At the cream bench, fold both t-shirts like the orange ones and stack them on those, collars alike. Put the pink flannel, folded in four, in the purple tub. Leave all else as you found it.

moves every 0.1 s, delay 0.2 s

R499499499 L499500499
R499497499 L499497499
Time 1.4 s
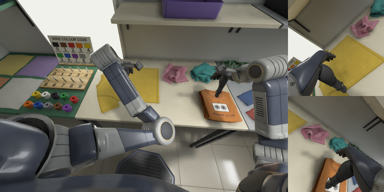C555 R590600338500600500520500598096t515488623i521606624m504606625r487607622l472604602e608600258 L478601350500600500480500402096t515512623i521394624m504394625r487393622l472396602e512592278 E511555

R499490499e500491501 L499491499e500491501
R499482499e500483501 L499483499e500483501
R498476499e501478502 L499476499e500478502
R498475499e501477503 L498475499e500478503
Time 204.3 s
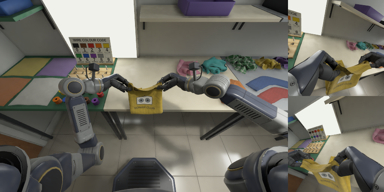C552 R518594339418557496501509600000t516540624i522555625m504552625r488548621l473550610e621575267 L482594338582557494499491400000t515462624i520447626m504447625r488453622l472451609e443627270 E500552

hold
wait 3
R499501502498500500500 L500501502498500500500
R500504506496500500500 L500504506496500500500
R500507511493500500500 L500507511493500500500
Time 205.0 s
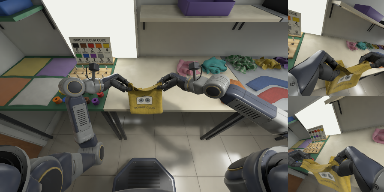C552 R518594340418557496501509600000t516540624i522555625m504552625r488548621l473550610e621574267 L482594339582557494499491400000t515462624i520447626m504447625r488453622l472451609e443627270 E500552

R500509515491500500500 L500509515491500500500
R500512518489500500500 L500512518489500500500
R500515520487500500500 L500515519487500500500
R500516520487500500500 L500516520487500500500
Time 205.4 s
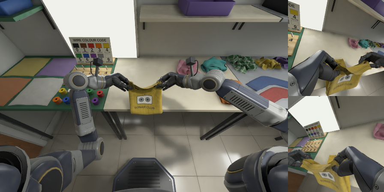C552 R518597345418556489501520598000t516540624i522555625m504552625r488548621l473550610e619574272 L482597344582556488499480402000t515462624i520447626m504447625r488453622l472451609e442625274 E500552

R500516519487500500500e487499523 L499516520487500500500
R499516518487500500500e487498522 L499517518487500501500
R499517518487500499500 L500517518487499501500
R500519518487501499500 L500518518487499500500
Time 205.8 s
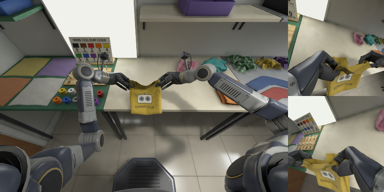C552 R519604353418552477500540592000t516540624i522555625m504552625r488548621l473550610e614574281 L482604352582552476499460408000t515462624i520447626m504447625r488453622l472451609e442621282 E500552

R500519517488501500500 L499519517488500500500
R500520516488500500500 L499520516488500500500
R500521516487500500500 L500521516487500500500
R500521515487500500500 L500521515487499500500
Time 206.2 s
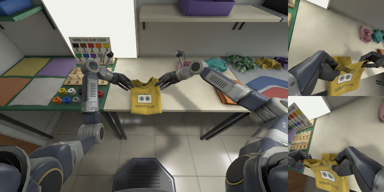C552 R519613361418547468501557582000t516540624i522555625m504552625r488548621l473550610e608576290 L482613360582547466499443418000t514462624i520447626m504447625r488453622l472451609e441616288 E500552

R499521514488500500500 L500521514488499501500
R499519511489500500500 L500519511489500501500
R500516508491501499500 L499516508491500500500
R500512506493501499500e484499512 L499512505493500500500
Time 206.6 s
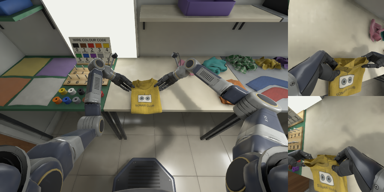C552 R519622367418540459500572569000t516540624i522555625m504552625r488548621l473550610e598578298 L483622367582540458499428431000t514462624i520447626m504447625r488453622l472451609e441611295 E500552

R500508504495500500500e487497510 L500508503495500500500
R500504501e492499506 L500504501
hold
L500499499500499501500
